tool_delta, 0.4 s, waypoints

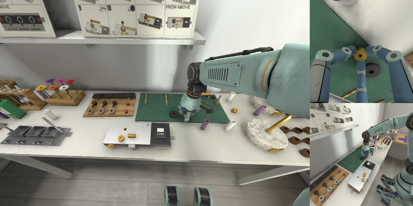R 165 436 334, 1 100 -1, -97 0 -23, 19, tips 0 -19 146, 14 8 146, -15 8 146. Base. Head 3 45. Camera 468, 0 71 70, 100 0 0

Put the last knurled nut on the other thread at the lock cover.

R512610452499499452485t500510496i489492494m512493493 B500500500
